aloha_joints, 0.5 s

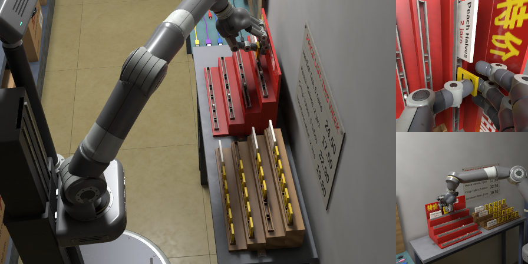R joints -13 31 50 73 -77 85 43, 627 405 205, 52 -2 -86, 85 -4 52, 0, tips 0 5 166, 30 30 178, 0 27 181, -30 30 178. Torso joints 550. Camera 291 -1091 1448, 7 68 -73, 99 -12 -2
[-0.219, 0.542, 0.865, 1.278, -1.336, 1.490, 0.747, 0.00, 0.000, 0.005, 0.166, 0.030, 0.030, 0.178, 0.000, 0.027, 0.181, -0.030, 0.030, 0.178, 0.550]

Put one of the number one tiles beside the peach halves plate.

[-0.199, 0.516, 0.888, 1.364, -1.397, 1.416, 0.861, 0.00, 0.000, 0.006, 0.165, 0.030, 0.034, 0.179, 0.000, 0.023, 0.180, -0.030, 0.033, 0.179, 0.550]
